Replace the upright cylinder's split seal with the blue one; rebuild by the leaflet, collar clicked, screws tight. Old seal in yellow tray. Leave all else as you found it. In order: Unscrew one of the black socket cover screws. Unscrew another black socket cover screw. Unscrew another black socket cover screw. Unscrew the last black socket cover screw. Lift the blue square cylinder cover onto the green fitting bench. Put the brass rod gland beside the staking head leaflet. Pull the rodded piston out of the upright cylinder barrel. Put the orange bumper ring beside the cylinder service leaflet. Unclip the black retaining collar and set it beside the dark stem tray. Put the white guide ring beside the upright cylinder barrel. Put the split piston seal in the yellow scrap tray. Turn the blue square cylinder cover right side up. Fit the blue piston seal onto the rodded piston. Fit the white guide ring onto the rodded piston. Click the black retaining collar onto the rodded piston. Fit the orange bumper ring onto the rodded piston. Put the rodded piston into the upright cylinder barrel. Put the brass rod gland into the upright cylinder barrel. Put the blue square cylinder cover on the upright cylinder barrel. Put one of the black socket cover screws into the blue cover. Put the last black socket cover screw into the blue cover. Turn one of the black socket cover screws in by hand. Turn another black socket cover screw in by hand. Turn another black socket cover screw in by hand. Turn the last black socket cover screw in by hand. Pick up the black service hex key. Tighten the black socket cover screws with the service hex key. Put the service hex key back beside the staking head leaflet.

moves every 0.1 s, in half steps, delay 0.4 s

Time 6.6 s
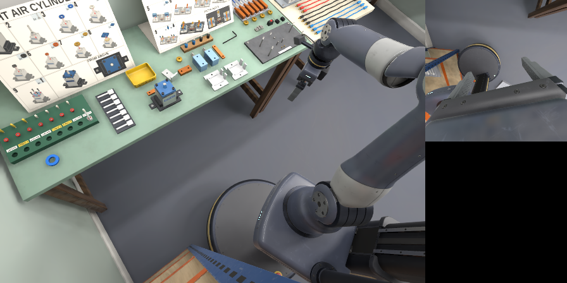C566 R593657374500600499553500585110e597553303

hold
B503499500
B511496500
R498500501 B522491500
B533487500
B542484500
B549481500
B555479501
B559477501
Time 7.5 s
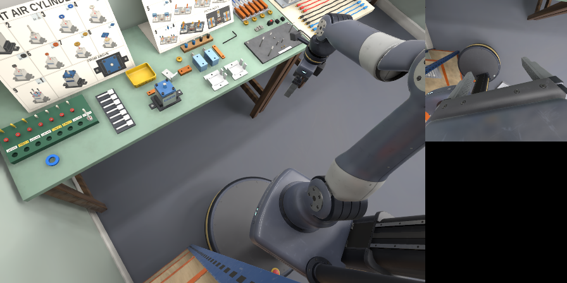C566 R588657381500600500553500585110e591553310

B562476500
B561477500
B559478500
B554479500
B549481500
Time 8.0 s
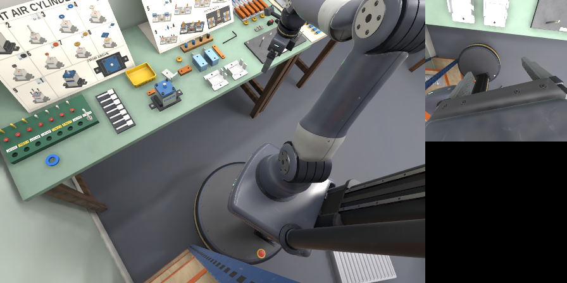C566 R568657407500600499553500585110e572553336

B540484501
B531488501
B520492500
B510497500
hold
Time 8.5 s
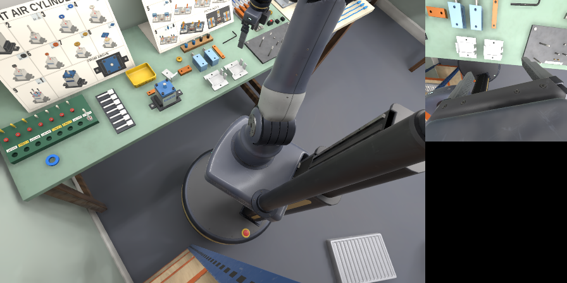C566 R549657431500600499553501585110e554553360

hold
hold
hold
R485500488500502500460
R466500474500506500460
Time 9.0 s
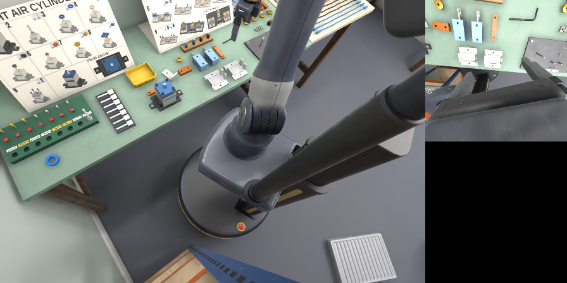C566 R546657435500600499553500585110e550553364

R441498457500510500460
R424498445500514500460
R413500435500516500460
R413500435501516502460
R410500435499514503460
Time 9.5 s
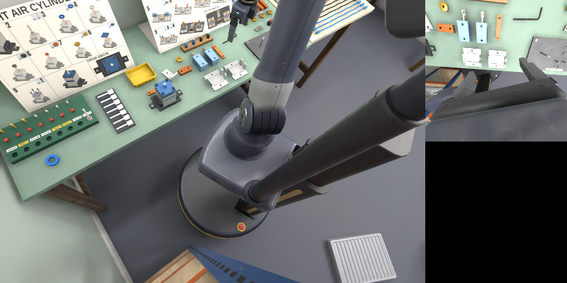C566 R539657430500600499556500583091e548552360

R410500435498514501460
R410500435498516501465
R410498435499516503500
R411500436499516503500
R411500436498516501500
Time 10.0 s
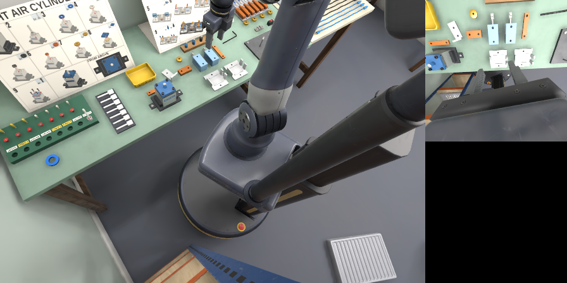C566 R515657413501600500567500574046e544550350

R411500436498516501500
R418500439499514503500
R437502455499510503500
R461504473498506501500
R480504487498504501500
